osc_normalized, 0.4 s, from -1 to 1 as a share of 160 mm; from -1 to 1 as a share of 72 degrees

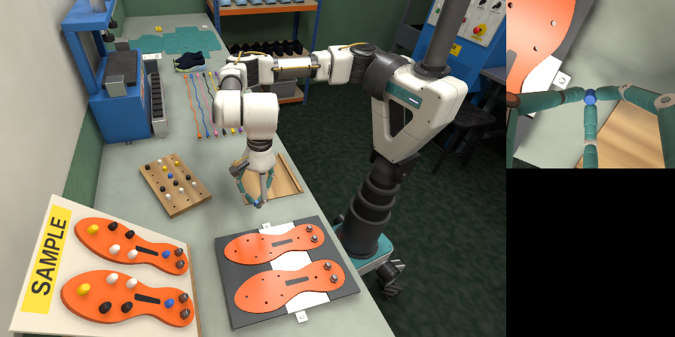R 523 -14 918, 0 0 -100, -18 -98 0, 12, tips 0 -13 199, 11 6 199, -10 6 199. Base. Camera 777 452 1529, -34 -66 -67, -90 44 2

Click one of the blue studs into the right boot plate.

[-0.269, 0.510, -0.015, 0.000, 0.000, 0.000, 1.00, 0.000, 0.000, 0.000, 0.003, -0.007, 0.005, 0.000, 0.000, 0.000, 0.000, 0.000, 0.000]
